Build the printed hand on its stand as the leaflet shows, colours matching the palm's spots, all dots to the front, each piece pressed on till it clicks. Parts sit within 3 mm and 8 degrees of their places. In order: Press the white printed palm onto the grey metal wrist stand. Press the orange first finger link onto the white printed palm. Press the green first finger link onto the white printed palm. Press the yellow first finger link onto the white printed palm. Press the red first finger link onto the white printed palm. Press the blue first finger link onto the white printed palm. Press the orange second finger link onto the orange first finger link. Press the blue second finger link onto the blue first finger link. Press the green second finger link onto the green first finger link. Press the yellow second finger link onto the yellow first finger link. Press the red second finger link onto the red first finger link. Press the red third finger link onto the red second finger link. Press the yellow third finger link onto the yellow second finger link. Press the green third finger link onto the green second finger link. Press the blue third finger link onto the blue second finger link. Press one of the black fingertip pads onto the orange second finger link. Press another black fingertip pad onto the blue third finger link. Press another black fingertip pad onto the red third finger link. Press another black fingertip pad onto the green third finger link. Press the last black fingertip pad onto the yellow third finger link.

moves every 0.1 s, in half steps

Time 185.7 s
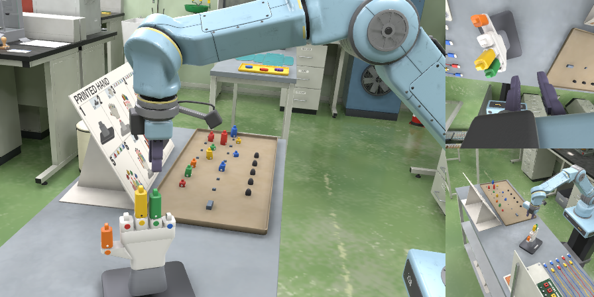C522 R480578425498600505474495597027e560514418

R523536608496520502500
R523538608498522501500
R523540608498522501500
R520540607496524502500
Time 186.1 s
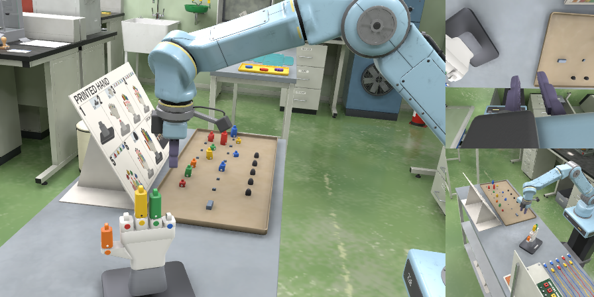C522 R485587449498600503491497600027e562514430

R521540609496524500500
R522540611496524500500
R523540608496524502500
R523540608496524502500
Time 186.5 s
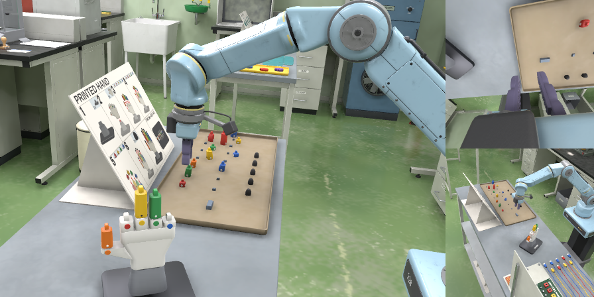C522 R490595473497600500510501600027e562518442

R521540609498524501500
R521538609497524499500
R523538610496524500500
R522536611496524502500
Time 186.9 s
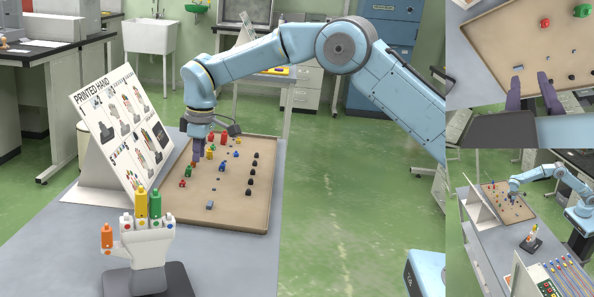C522 R495604497497600497528503596027e561526456

R521534609498524501500
R522532611497526499500
R523528610496526500500
R522522606496522500500
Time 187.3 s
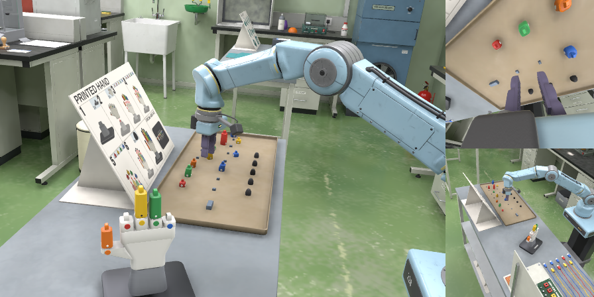C522 R500610521497600495546506589027e561540470

R518516588497518499500
R511510561498514501500
R505502533
R503500512500502500500
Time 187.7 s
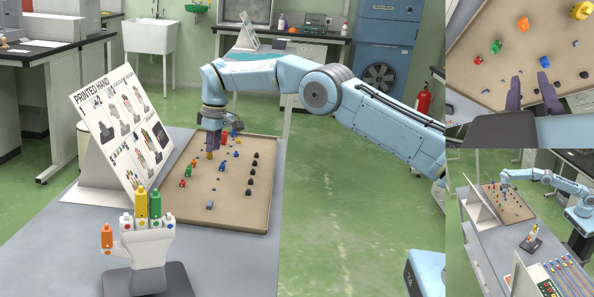C522 R502612533496600494553507585027e562553480

hold
hold
R500500500
B500498500
B500489500
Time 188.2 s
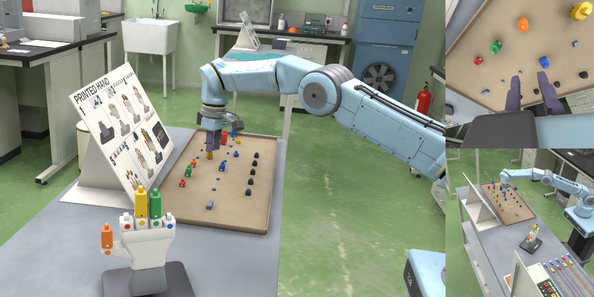C522 R502612533496600494553507585027e562553480

B500476500
B501463500
B501453499
B500446499
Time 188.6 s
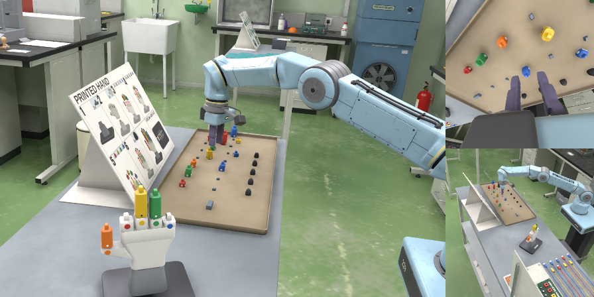C522 R504612548497600494553507585027e564553495

B501442500
B501440500
B501441499
B501445499
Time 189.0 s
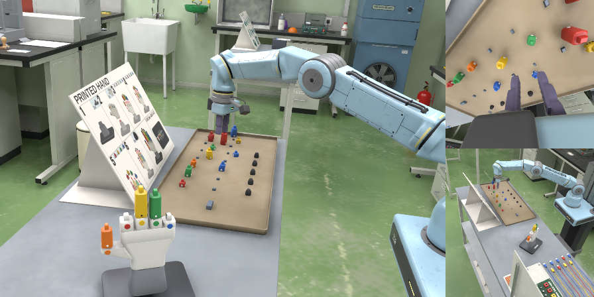C522 R509612574496600494553507584027e568553521

B501451500
B501461500
B500472500
B500484500
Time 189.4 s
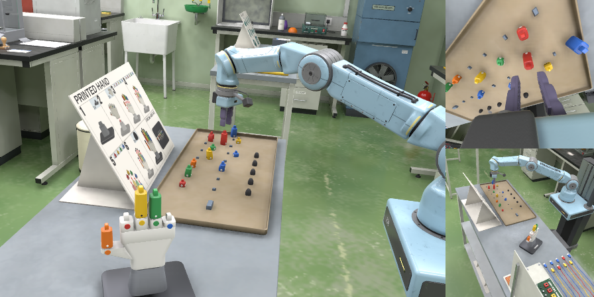C522 R512612592496600494553507584027e571553539

hold
hold
hold
hold
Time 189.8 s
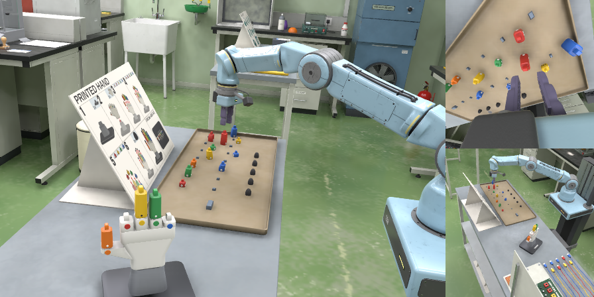C522 R512612593496600494553507585027e571553540

hold
hold
R498528496500498500500
R497554493500496500500
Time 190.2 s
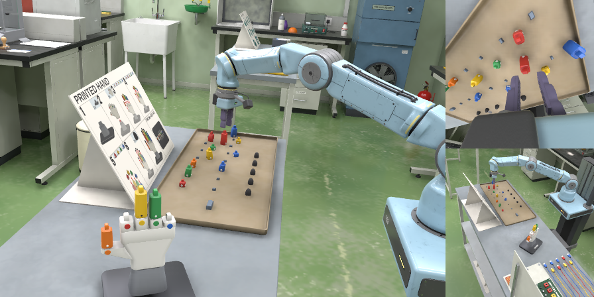C522 R512616593497600494552507585027e571554540

R495560493500496500500
R498546496
R501528502
R502512504
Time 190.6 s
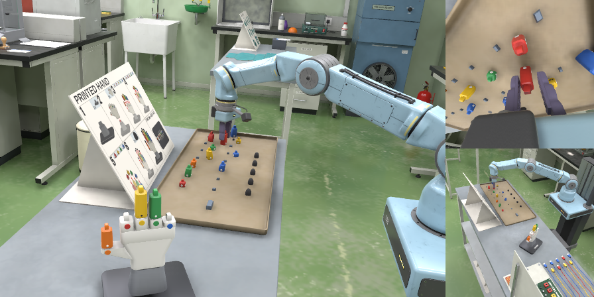C522 R511624592497600494551507586027e570557540

R502502504
R501498502500500500473
hold
hold
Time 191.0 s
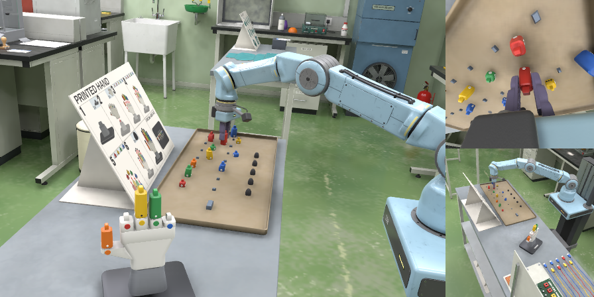C522 R511624593497600494551507586017e570558540

hold
R500500500
hold
R500498500
R500490500
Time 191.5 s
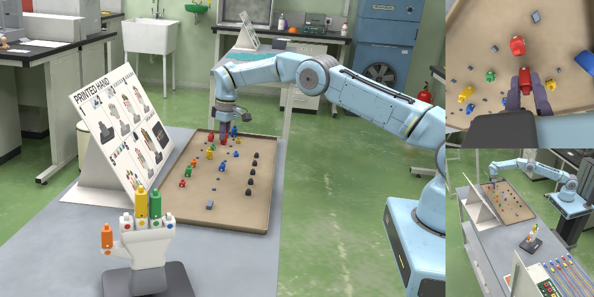C522 R512624593497600494551507586017e570558540

R499482494500502500500
R491470465500510500500
R481462432501518497500
R476452410501532497500
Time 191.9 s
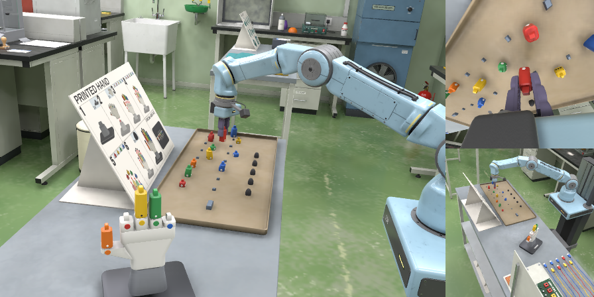C522 R509618585497600494557506582017e570548535

R475450402501544497500
R474448400501550497500
R473448396501552497500
R474450400501552497500
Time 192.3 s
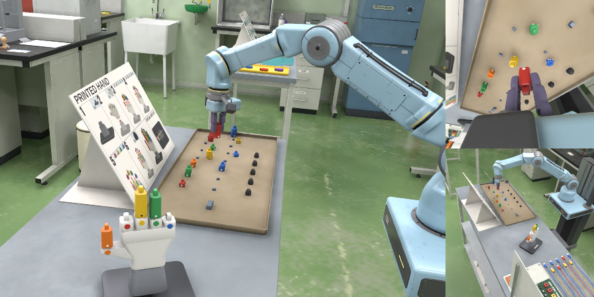C522 R504607563496600497583505555017e567532518

R474448400501554497500
R473448398501556497500
R473450396501556497500
R473450398501556497500
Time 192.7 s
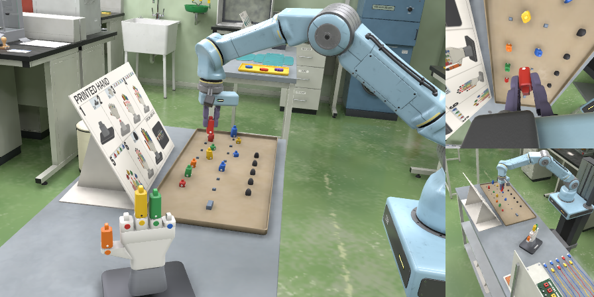C522 R498596540496600499599504516017e566523499

R474450400501556497500
R474452400502558499500
R473454398503558501500
R473454396503556501500
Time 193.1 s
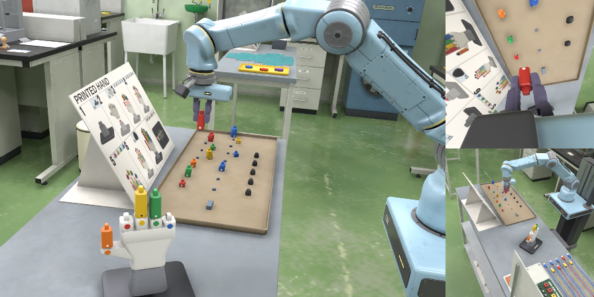C522 R492585518497600501596504472017e566520482

R473456396503556501500
R473460396503558501500
R474460394501558502500
R473464392501558502500
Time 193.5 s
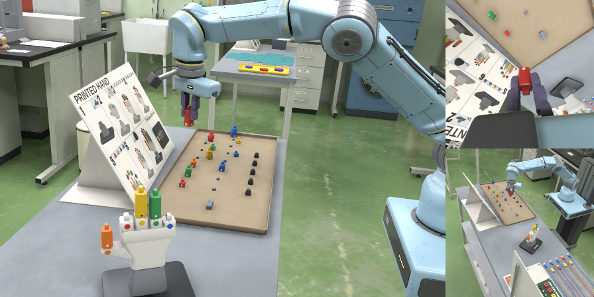C522 R486575494497600504575505434017e565521467

R472468395501556502500
R473476396502554504500
R476482404502552504500
R482490427501538502500
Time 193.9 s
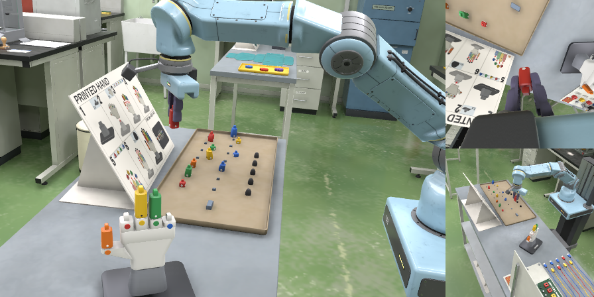C522 R480569472497600506541507409017e562528457

R487498455501524502500
R494500481
hold
hold
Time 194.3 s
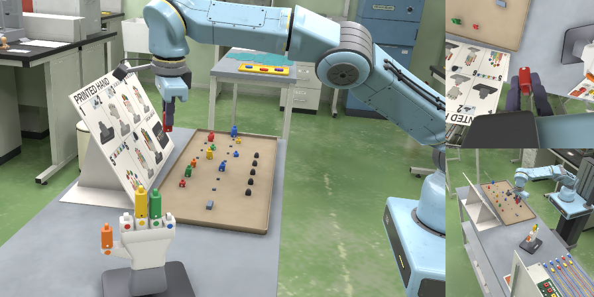C522 R479569465497600507531507405017e560531454

hold
B500501500
B500507500
B500519500
B499532500
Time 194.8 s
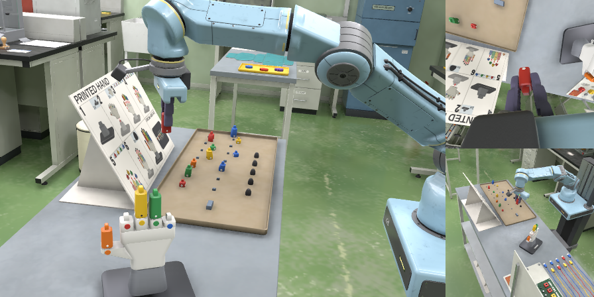C522 R478569462497600506531507405017e559531451

B499543500
B500551500
B499557500
B498559500
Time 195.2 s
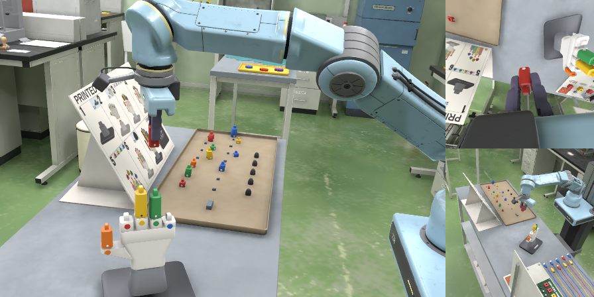C522 R474569441497600507531507405017e556531430

B499560500
B500556500
B499550500
B499541500
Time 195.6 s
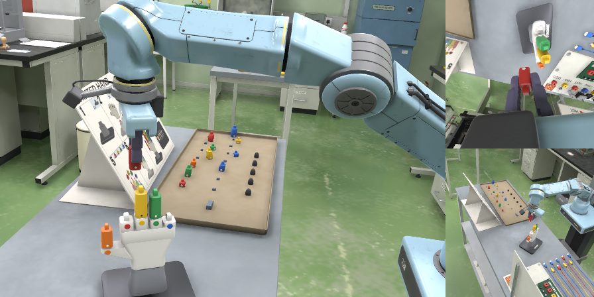C522 R471569416497600507531507405017e552531405

B500530499
B499517499
hold
hold
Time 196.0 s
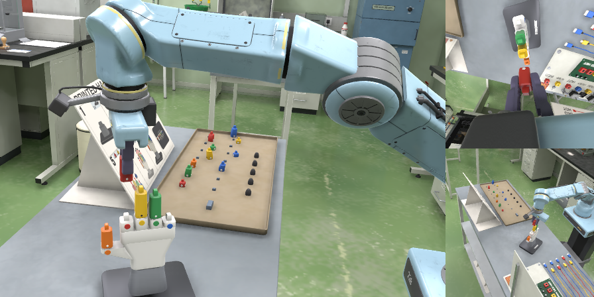C522 R470569407497600507531507405017e551531396

hold
hold
hold
hold
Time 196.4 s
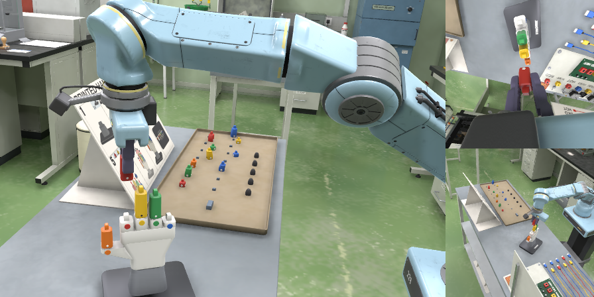C522 R469569408497600507531507405017e551531397

hold
R500534500
R499568498499500503500
R499570498
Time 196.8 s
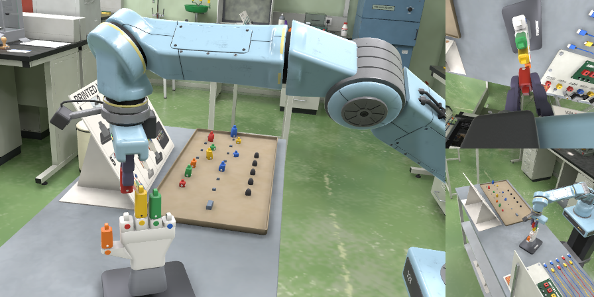C522 R469577407497600506531507405017e552531394

R500550500
R500530500500500500500
R500516500
R500508500
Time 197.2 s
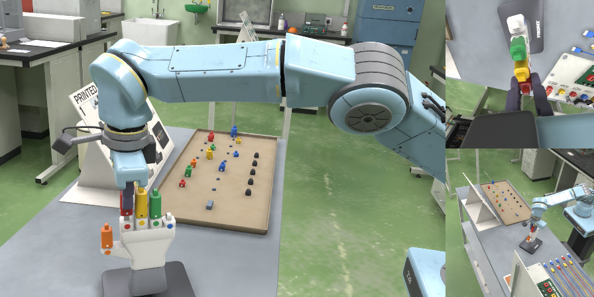C522 R469584407496600506531507405017e551532392

R500508500
R500516500
R500524500
R500524500
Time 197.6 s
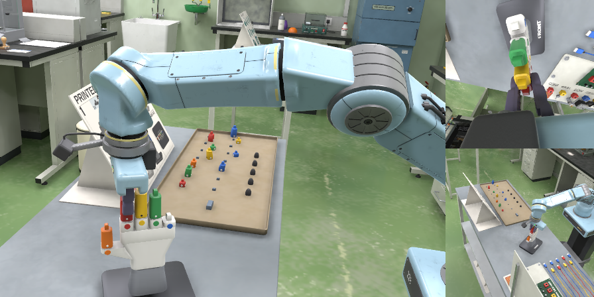C522 R469587408496600506531507405017e551532391

R500524500
R500526500
R500524500
R499510498
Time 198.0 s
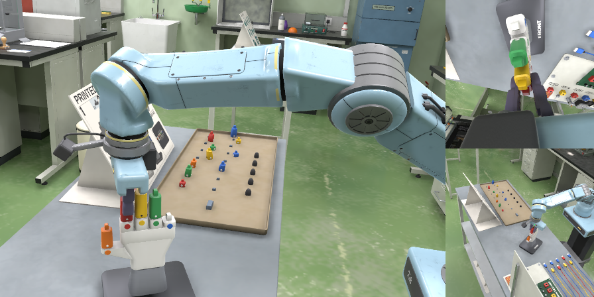C522 R469587408495600506531507405017e551532392

R501498497
R501494497
hold
hold
R501494497500500500510
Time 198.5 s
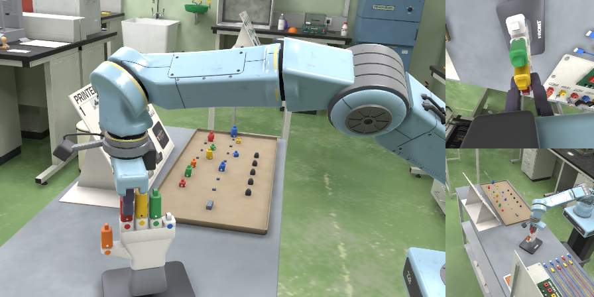C522 R469587408496600506531507405017e551532391

hold
R501496497
R501496497499500498500
hold
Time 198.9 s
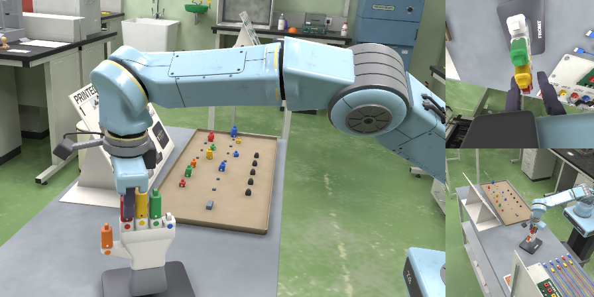C522 R469586408496600507530507405027e551532392

R500494500
R499488503
R498480501
R503464507
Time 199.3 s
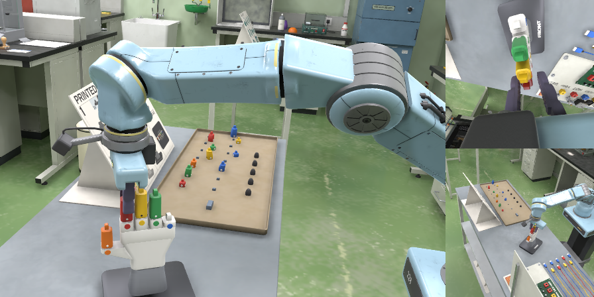C522 R469584408496600506531507405027e551532392

R508444523
R516448552500498500500
R524476586500494500500
R530500609499484498500
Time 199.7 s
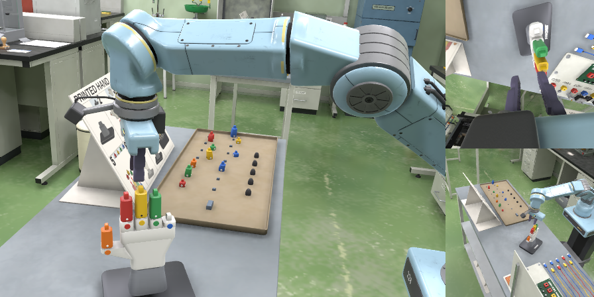C522 R472575419496600506533507406027e554526398

R531510613499476498500
R531514613500470500500
R531518611499464498500
R531520611499464498500
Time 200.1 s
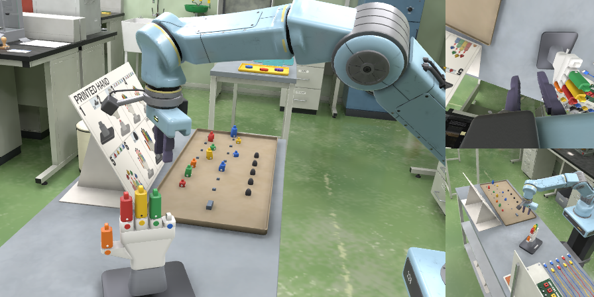C522 R479578444495600505553507416027e556520410

R531522611499464498500
R532520610500462500500
R531524613500462500500
R530526609498462501500
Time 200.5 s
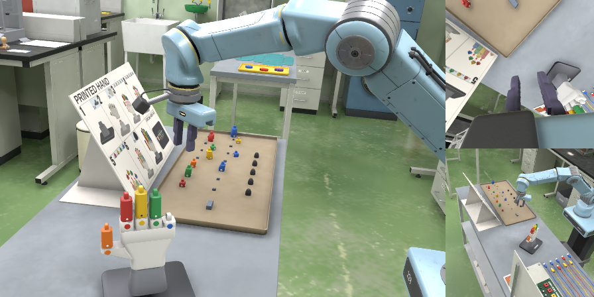C522 R486583469495600504575506434027e557519426

R530528609500460500500
R532528610500460500500
R530530609500462500500
R530532609500462500500
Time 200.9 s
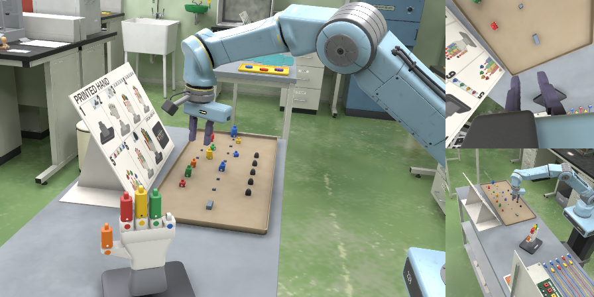C522 R493589493494600502591506460027e558522443

R531534607498462501500
R532536608499460503500
R530538609501460502500
R529542607501460502500
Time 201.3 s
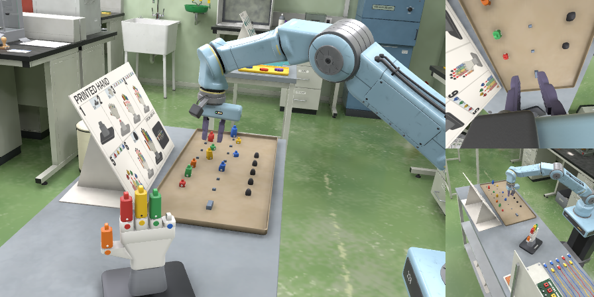C522 R500597517493600500599507489027e560531462

R530546605501460502500
R529550598501462502500
R525554589501464502500
R520552572501470502500
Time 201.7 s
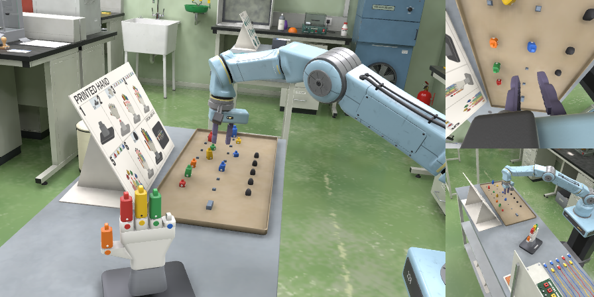C522 R506608539493600498598508519027e563547480

R513542545501480502500
R503526518501488502500
hold
R501502502
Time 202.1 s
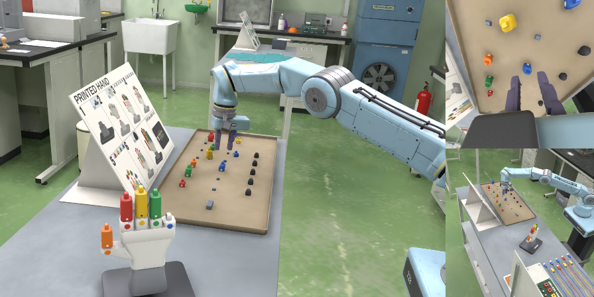C522 R508614545492600497595508529027e565555485

hold
hold
B500497500
B501489500
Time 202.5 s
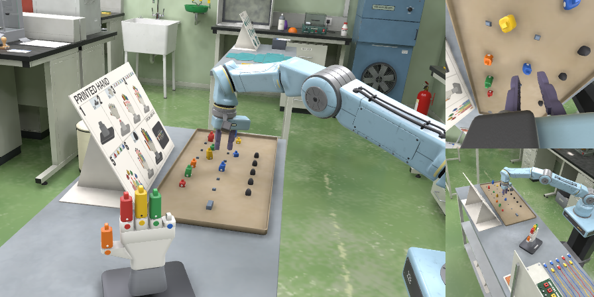C522 R508614545492600498595508529027e565555485

B501478500
B500466500
B501456500
B501448501
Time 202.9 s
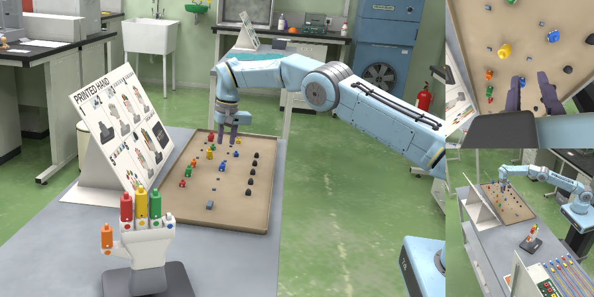C522 R510614559492600498595508529027e567555499

B501443501
B502440500
B501438500
B500439500
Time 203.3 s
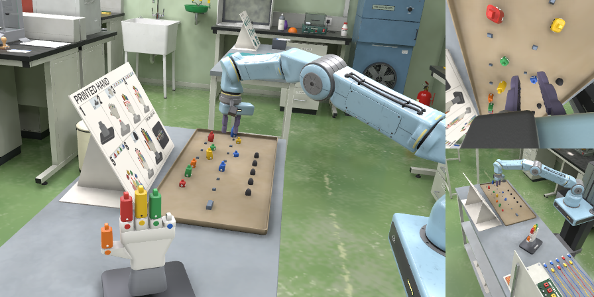C522 R514615585492600498595508529027e571555525

B501442500
B502448500
B501455501
B500465501
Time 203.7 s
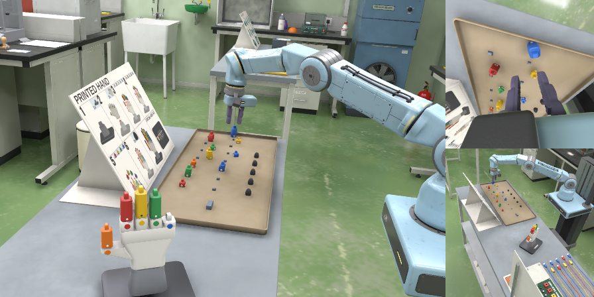C522 R518615608492600497595508529027e574555548

B500475500
B500487500
hold
hold
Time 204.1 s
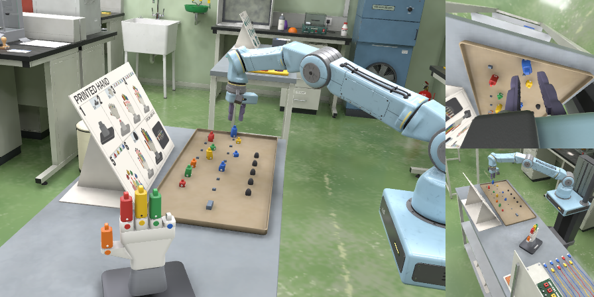C522 R519614615492600497595508529027e576555555

hold
R501500502
hold
hold
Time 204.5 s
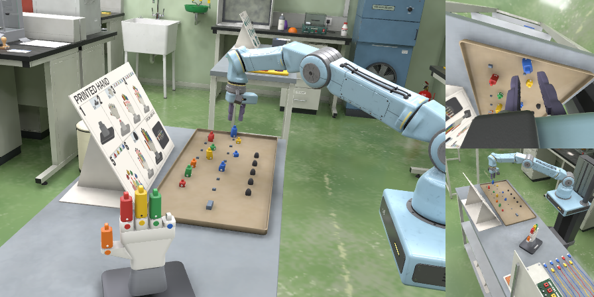C522 R519614615492600498595508529027e576555555

R503512497
R504524494
R502532495
R499534498
